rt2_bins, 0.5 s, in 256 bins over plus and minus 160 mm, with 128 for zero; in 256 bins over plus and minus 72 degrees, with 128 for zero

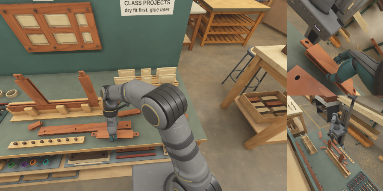R 316 265 893, 6 4 -100, -100 7 -6, 32, tips 13 16 104, 20 61 105, 6 61 105. Base. Head -5 48. Camera 18 153 1494, 67 -6 -74, -9 -100 0

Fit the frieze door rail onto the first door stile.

0 171 191 164 168 93 75 200 128 128 128 128 128 128 128 128 128 128 128 128 128 128
